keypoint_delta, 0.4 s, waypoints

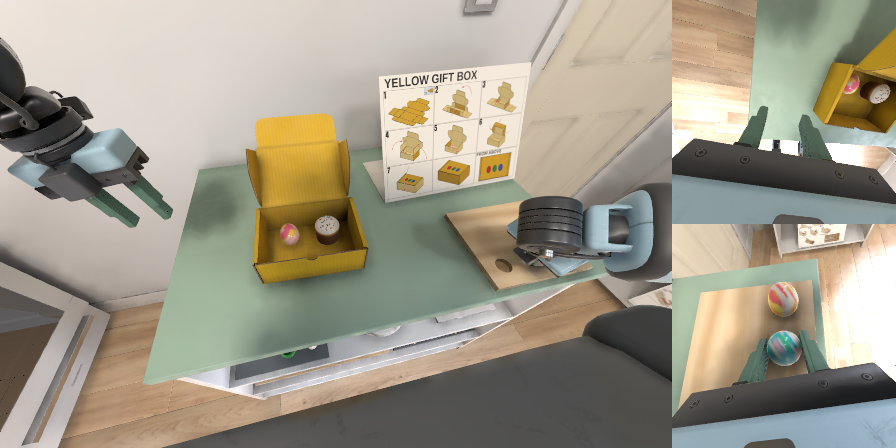R 434 414 265, 61 75 25, 37 1 -93, 42. L -296 266 243, 14 99 4, 97 -14 19, 44. Base. Head -12 50. Camera 452, 0 77 64, 100 0 0

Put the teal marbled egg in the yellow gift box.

R448421500476518493487511508 L500500500 B500500500 E499500
